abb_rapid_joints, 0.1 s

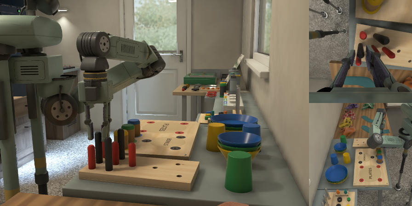R joints -23 111 56 135 -128 -97 -21, 383 -216 108, 0 0 -100, 98 -17 0, 29. Torso joints 526. Base. Camera 501 -1107 351, 5 98 -18, 100 -5 -1
MoveAbsJ [-23.1,110.5,55.9,135.3,-128.4,-96.8,-20.9], vmax, fine, tool0;
g_MoveTo 29.5;
Set_torso [525.7];
Set_base [0.0,0.0,0.0];

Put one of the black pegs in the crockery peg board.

MoveAbsJ [-23.1,109.8,57.3,136.6,-127.0,-95.8,-21.2], vmax, fine, tool0;
